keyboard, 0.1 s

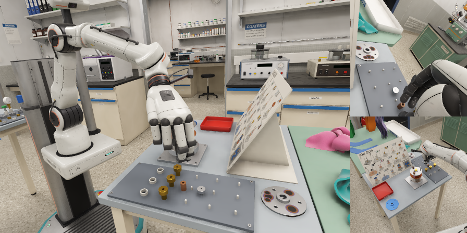R -4 282 499, 3 100 -4, 29 -4 -95, 16, tips 21 48 176, 33 85 178, 9 85 178, -14 57 94, -30 56 85. Base. Camera 373, -2 33 94, 100 7 0

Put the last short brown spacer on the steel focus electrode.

> f10 s11 e4 x1
